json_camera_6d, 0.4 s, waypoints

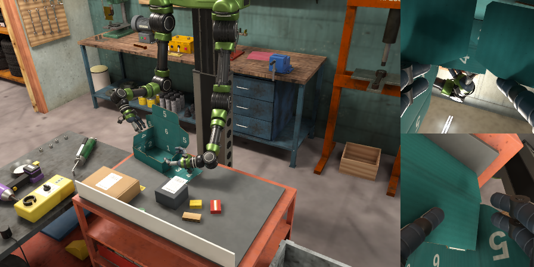R -341 -22 2003, 53 70 48, -9 -52 85, 49, tips 0 -33 145, 12 32 147, -12 33 147. L -157 118 1859, -72 -24 65, -66 50 -56, 70, tips 0 40 146, 12 -46 147, -12 -49 147. Base. Camera 1968, -4 -86 -52
{"right": {"position": [-0.341, -0.022, 2.003], "rotation": [-0.841, 0.498, 0.211, -0.093, -0.517, 0.851], "gripper": 0.049, "thumb": [0.000, -0.033, 0.145], "index": [0.012, 0.032, 0.147], "middle": [-0.012, 0.033, 0.147]}, "left": {"position": [-0.157, 0.118, 1.859], "rotation": [0.189, 0.833, 0.521, -0.664, 0.499, -0.557], "gripper": 0.070, "thumb": [0.000, 0.040, 0.146], "index": [0.012, -0.046, 0.147], "middle": [-0.012, -0.049, 0.147]}, "base": [0.000, 0.000, 0.000]}

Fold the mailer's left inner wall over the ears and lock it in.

{"right": {"position": [-0.335, -0.018, 1.995], "rotation": [-0.852, 0.496, 0.171, -0.126, -0.510, 0.851], "gripper": 0.050, "thumb": [0.000, -0.034, 0.146], "index": [0.012, 0.031, 0.147], "middle": [-0.012, 0.032, 0.147]}, "left": {"position": [-0.156, 0.125, 1.863], "rotation": [0.199, 0.830, 0.521, -0.661, 0.506, -0.554], "gripper": 0.082, "thumb": [0.000, 0.050, 0.146], "index": [0.012, -0.049, 0.147], "middle": [-0.012, -0.049, 0.147]}, "base": [0.000, 0.000, 0.000]}
